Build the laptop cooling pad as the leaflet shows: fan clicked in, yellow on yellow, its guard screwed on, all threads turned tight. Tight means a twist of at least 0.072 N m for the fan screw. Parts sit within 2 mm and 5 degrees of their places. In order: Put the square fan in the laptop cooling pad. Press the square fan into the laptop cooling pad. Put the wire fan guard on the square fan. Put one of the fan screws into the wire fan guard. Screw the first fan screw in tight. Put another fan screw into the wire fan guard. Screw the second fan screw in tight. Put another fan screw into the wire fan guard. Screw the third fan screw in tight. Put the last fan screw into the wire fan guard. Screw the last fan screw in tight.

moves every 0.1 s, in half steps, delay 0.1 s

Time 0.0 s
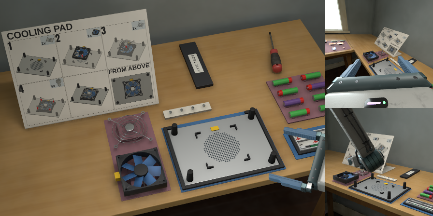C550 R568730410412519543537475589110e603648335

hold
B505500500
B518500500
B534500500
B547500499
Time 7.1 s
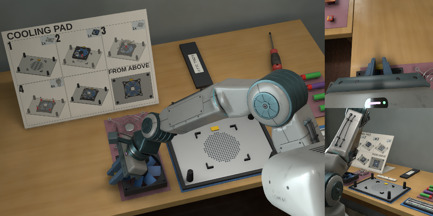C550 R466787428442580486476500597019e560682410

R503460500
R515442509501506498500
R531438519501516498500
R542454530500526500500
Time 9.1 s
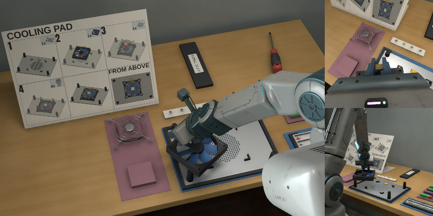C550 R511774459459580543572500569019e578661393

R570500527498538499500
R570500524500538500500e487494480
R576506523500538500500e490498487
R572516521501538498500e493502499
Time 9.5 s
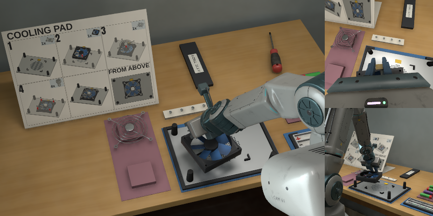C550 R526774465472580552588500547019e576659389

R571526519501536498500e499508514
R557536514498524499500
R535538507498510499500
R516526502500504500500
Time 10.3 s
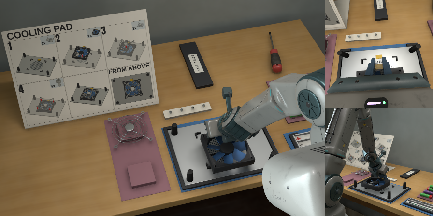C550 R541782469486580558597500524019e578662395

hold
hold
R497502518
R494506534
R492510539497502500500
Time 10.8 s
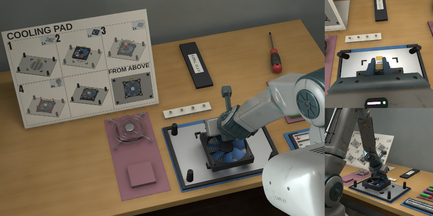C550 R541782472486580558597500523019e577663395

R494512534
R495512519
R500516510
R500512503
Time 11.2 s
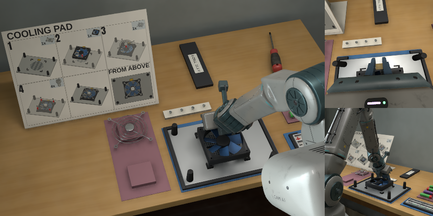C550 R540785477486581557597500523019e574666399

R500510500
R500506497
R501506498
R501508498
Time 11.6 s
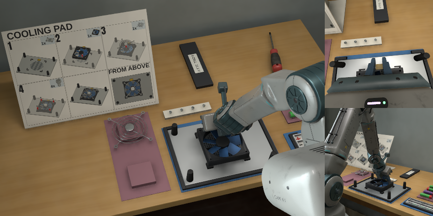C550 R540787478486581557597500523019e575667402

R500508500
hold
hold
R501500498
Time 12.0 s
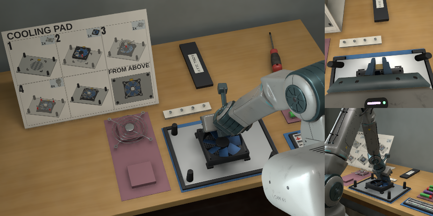C550 R540788478486581557597500523019e575668403

hold
hold
R501500498502500501515
hold
hold
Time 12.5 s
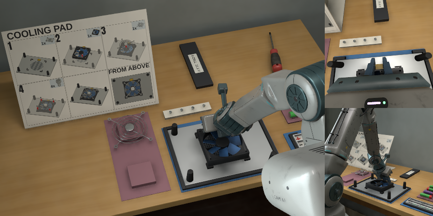C550 R540789478486581557597501523034e575668403

hold
R500496500500500500540
R501474496500500500540
R503452487500500500540
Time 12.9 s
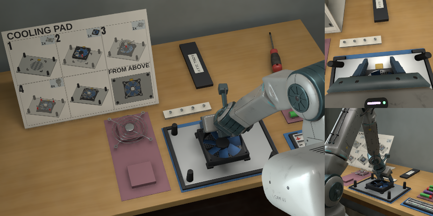C550 R540788478486581557597501523074e576668403

R508448463500500500536
R515462441
R519482426
R518496425500498500500
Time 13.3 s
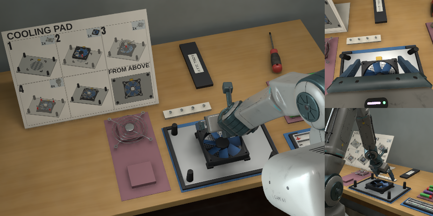C550 R542779469486581557597501523110e577661393

R513514444
R506526469
R501526488
R500518497
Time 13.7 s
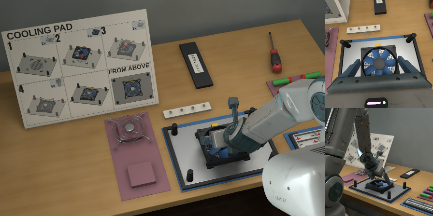C550 R544782459486581557597500524110e582659390

R501510498
R501510498
R501516498
R501520498
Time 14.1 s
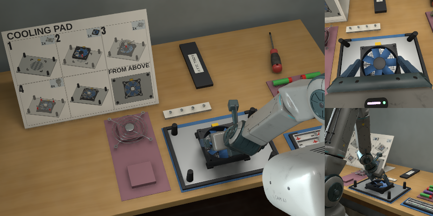C550 R544783459485580558597501523110e582660392

R501524498
R501526498
R501526498
hold
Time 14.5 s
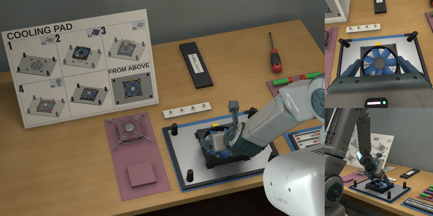C550 R544783459485579559597501523110e582660393

hold
R501500498
R496476499
R473454502
R444446507501500498500
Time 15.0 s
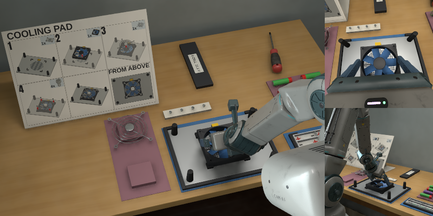C550 R544782459486581557597501523110e582659391

R416466511503500500500e444500472
R400488511504500501460
R396498513504500501460
R395500515504500501460
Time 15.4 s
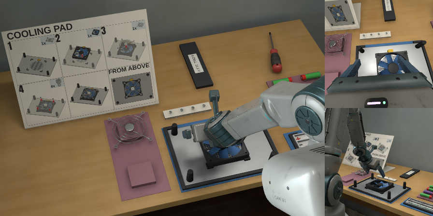C550 R529774461485580559597501524108e572659384

R396498513504500501467
R395500512504500501500
R395500512504500501500
R396500513504500501500
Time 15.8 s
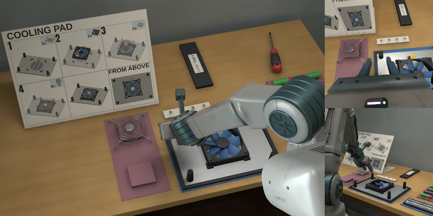C550 R507774463485578561597500524044e562665389

R402502513504498501500
R410506511
R427508509
R447506507502500501500
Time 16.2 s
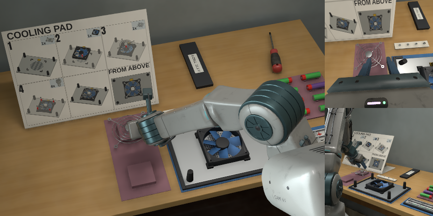C550 R486775466485576563597500524044e552673393

R474504505
hold
hold
hold
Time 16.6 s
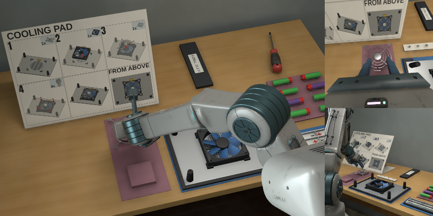C550 R479776467485576563597500524044e548677395

hold
hold
hold
R493510515
R488522529
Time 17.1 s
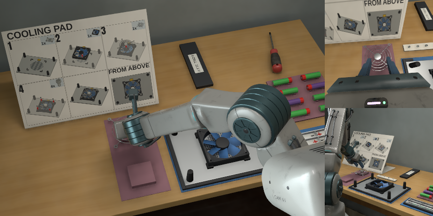C550 R479776467484576563597500524044e548677395

R485532536
R488534531500500503500
R493532519
R497528510
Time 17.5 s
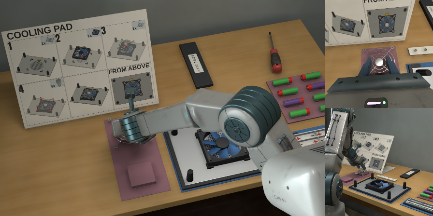C550 R476783473484576563597501524044e545683400

R499516502
R500508500
hold
hold
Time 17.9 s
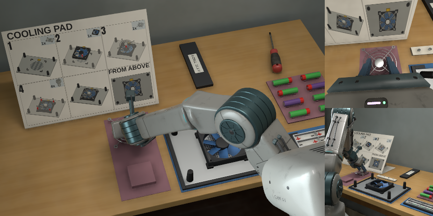C550 R476786474484576563597501524044e544686401

hold
R500500500500500500460
R500500500500500500460
R500500500500500500465
hold
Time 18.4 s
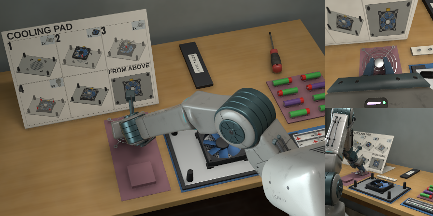C550 R476786474483576563597501524026e543686401

R501496498
R501482498
R504462498
R519446495
R540440491
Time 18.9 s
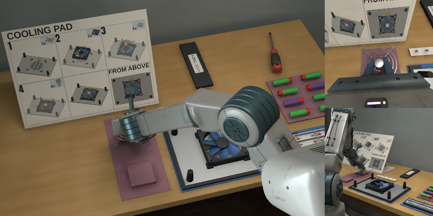C550 R476781474483576563597501524026e545684400

R567458481
R590482476
R601498474e536450460
R602498473e536454460
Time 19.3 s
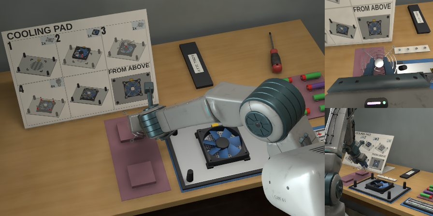C550 R491774470483575563597501524026e554673395

R600498472
R602500473
R602502473
R600500472
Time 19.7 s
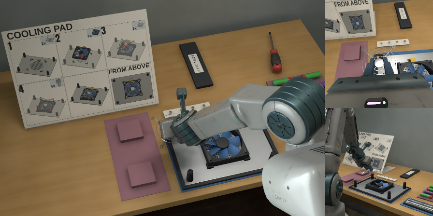C550 R512774464483576563597501524026e562664387

R600500472
R599502473
R594506474501500498500
R587510476
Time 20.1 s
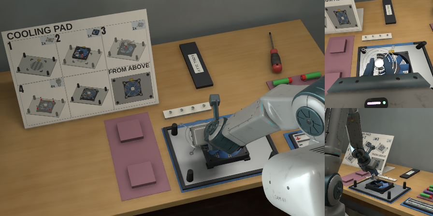C550 R533774459484576563597501524026e574658384

R565518482500500500500
R541524489
R519518495
hold
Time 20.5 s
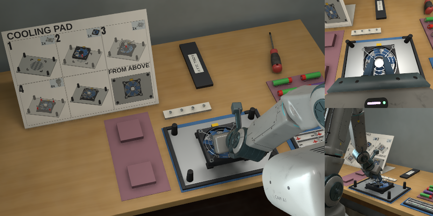C550 R545778455484575564597501524026e581656385

hold
hold
hold
R500500500
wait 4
R499504512
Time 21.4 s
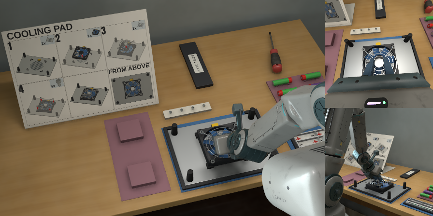C550 R545778455484575564597500524026e582657386

R496508522
R497512520
R497512510
R499510502
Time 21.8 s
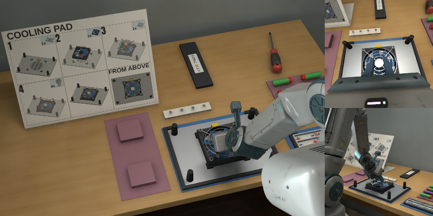C550 R545780459484576564597500524026e581658389

R500508500
R500506500
R500504500
hold
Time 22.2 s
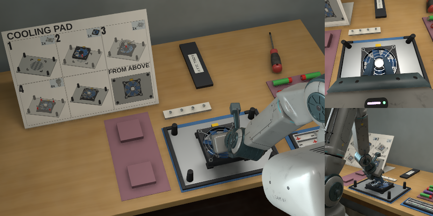C550 R544782459484575564597500524026e580659391

R500502500
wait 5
R502500501
R502498501
hold
R500500500
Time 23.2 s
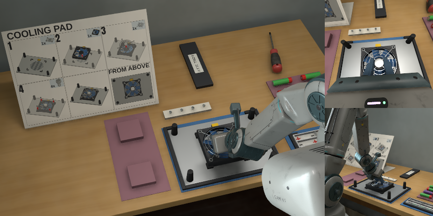C550 R545782459484575564597501524026e581659391

R500502500
R500504500
hold
hold
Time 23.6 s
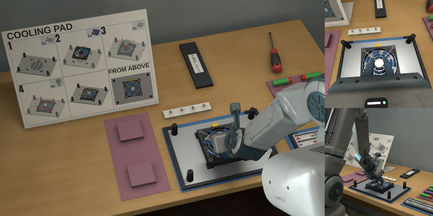C550 R544782459484575564597501524026e580659391

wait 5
R500502500498500499514
hold
hold
hold
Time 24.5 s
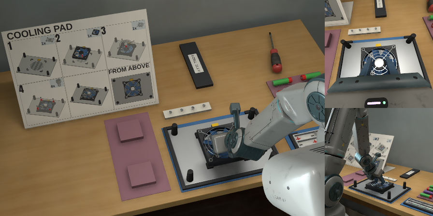C550 R544782459484576563597500524040e580660391

R500490500
R499472502500498500500
R491468508500484487500
R481480518501460463500
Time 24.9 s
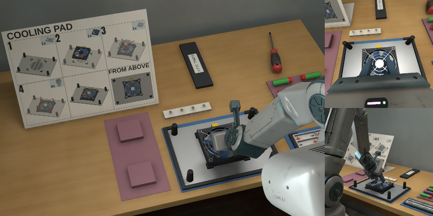C550 R544779459484576563597500525040e581658389

R469494527502440446480
R468498526495438451500
R473498522488442463500
R474498520483444469500e415524472
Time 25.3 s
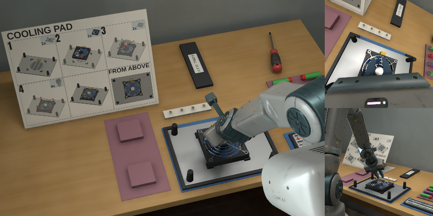C550 R538777464485582556575472560020e570659384

R472498524477436467500e431530497
R471500528469424461500e446538527
R468500531463416459500e460548552
R467502530462412461500e467556568
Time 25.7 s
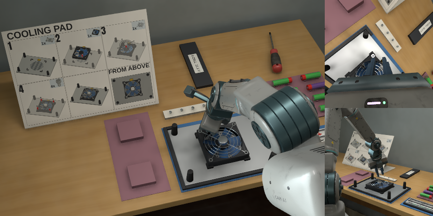C550 R532777469485594532529473592020e556665383

R467502530464410465500
R464502530468408470500
R461502531471406475500
R461500531474406478500
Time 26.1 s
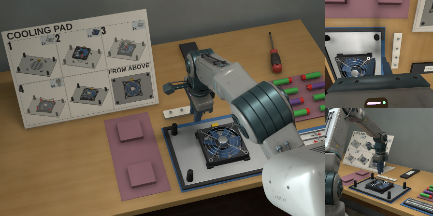C550 R524777475499600503461497592020e550677397

R463500532481404483500
R461502531486400489500
R461502531488398496500
R461502531492398501500
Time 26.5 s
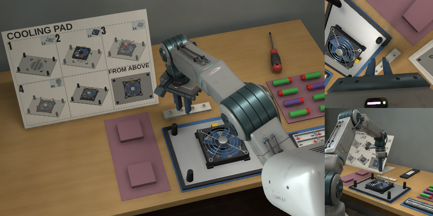C550 R517777482512599494411514544020e547691409

R464510530498398506500
R468520526501398511500
R474530520501416516500
R483538515498446519500
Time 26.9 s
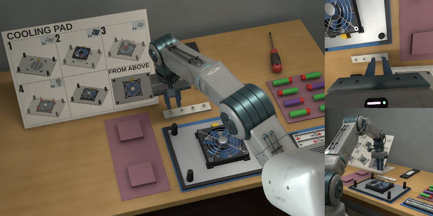C550 R509780487509600500404509474020e548698415

R491532508498472516500
hold
R500500500500498503500
hold
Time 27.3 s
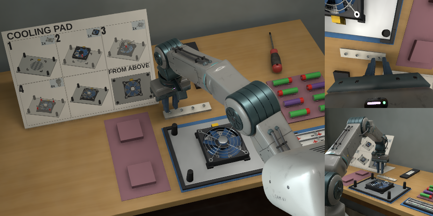C550 R508785489501600500410500457020e551699418

R500500500
hold
hold
R500502500
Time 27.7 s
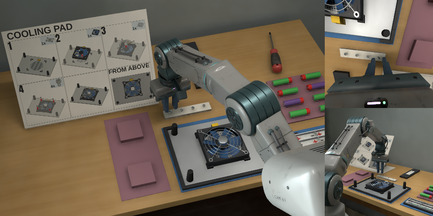C550 R508785489500600500410500457020e551699418

hold
hold
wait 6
R503498500
hold
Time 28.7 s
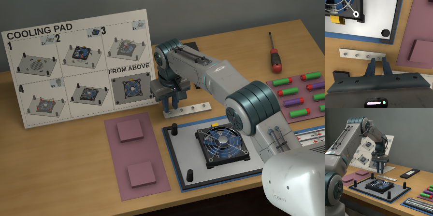C550 R508785489500600500410500457020e551699418

hold
hold
R500510500
R501518498
R501522498
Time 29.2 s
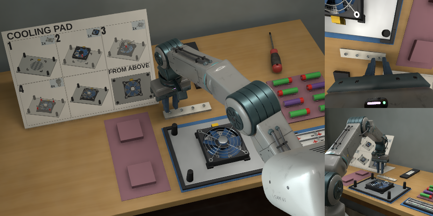C550 R508786489500600500410500457020e551699418

R500516500
R500510500
R500506500
hold
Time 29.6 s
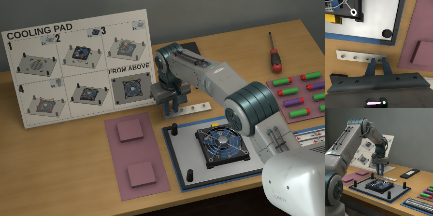C550 R508789489500600500410500457020e551700418

hold
R500500500
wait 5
R500500500500500500480
hold
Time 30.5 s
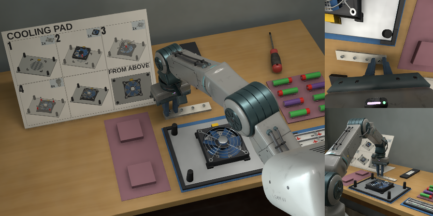C550 R508790489500600500410500457020e551700418

hold
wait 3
R500480500500496500500
R501462498500486500500
R504452495500452500500e511476493
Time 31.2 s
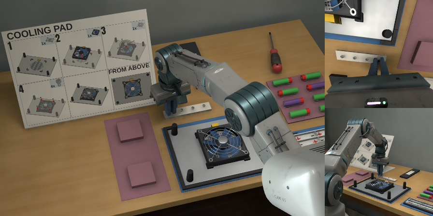C550 R508789489500600500410500456008e551700418

R509456492498416499500e519472495
R513462487498396499500e528468496
R518466483497392500500e534464496
R520476478497390500500e536464495
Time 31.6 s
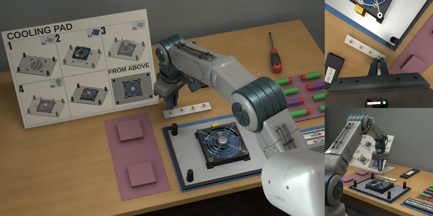C550 R509779487500600500443500418008e555694417

R524482476500390500500
R525490474500392500500
R526492472500392500500
R526498472498390499500
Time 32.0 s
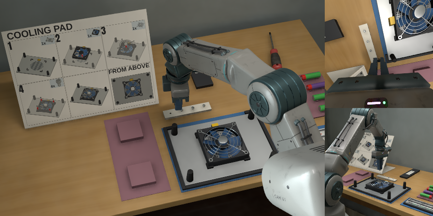C550 R514776483500600500517500401008e563686416

R528500471498390499500
R528500471500392500500
R528500471499392502500
R528498471499390502500
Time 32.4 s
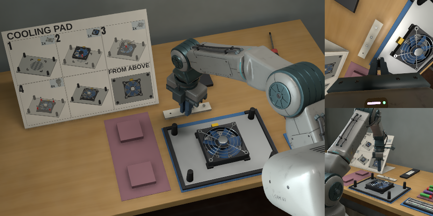C550 R520775477500600500582500442008e572681416

R528500471498390499500
R525502471500392500500
R525508471500396500500
R524518476500416500500
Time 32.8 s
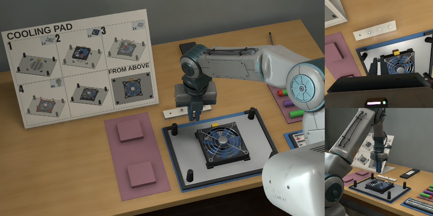C550 R525775471500600500599500517008e581677416

R520526480498440499500
R511520486497468500500
R505508494
hold
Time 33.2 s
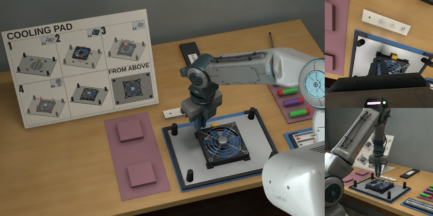C550 R529780467500600499581500559008e587677417

hold
hold
hold
R500500500503500500500
Re492496494
